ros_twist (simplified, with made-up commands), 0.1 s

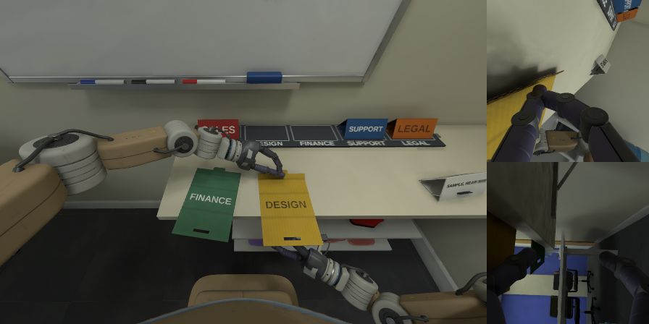R 277 -90 689, 51 86 1, 0 1 -100, 66, tips 0 -42 146, 0 41 146. L 453 -121 815, 1 -91 -41, 35 -38 86, 0, tips 0 -20 139, 0 -32 158. Base. Head 0 50. Camera 112 -2 1241, 64 0 -77, 0 -100 0

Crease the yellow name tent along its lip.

right_twist: {linear: {x: 0.000, y: 0.000, z: 0.000}, angular: {x: 0.00, y: 0.00, z: 0.00}}
right_gripper: {position: 0.066}
right_thumb: {thumb_x: 0.000, thumb_y: 0.000, thumb_z: 0.000}
right_index: {index_x: 0.000, index_y: 0.000, index_z: 0.000}
left_twist: {linear: {x: -0.059, y: 0.106, z: -0.004}, angular: {x: -0.07, y: 0.00, z: 0.02}}
left_gripper: {position: 0.000}
left_thumb: {thumb_x: 0.000, thumb_y: 0.000, thumb_z: 0.000}
left_index: {index_x: 0.000, index_y: 0.000, index_z: 0.000}
cmd_vel: {linear: {x: 0.000, y: 0.000}, angular: {z: 0.00}}
head: {pan: 0.00, tilt: 0.00}
